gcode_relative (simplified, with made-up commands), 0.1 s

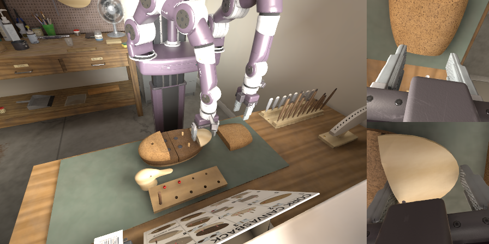R 393 -5 75, -1 0 -100, 4 100 0, 94. L 392 190 156, -1 0 -100, -100 3 1, 62. Base. Camera 869 -335 644, -69 32 -65, 39 92 4

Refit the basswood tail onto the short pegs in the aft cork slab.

T1 G91 G1 X0.3 Y-0.1 Z10.7 A0.0 B0.0 C0.0 S94.0
T2 G91 G1 X0.7 Y4.3 Z-1.0 A0.0 B0.0 C0.0 S59.4
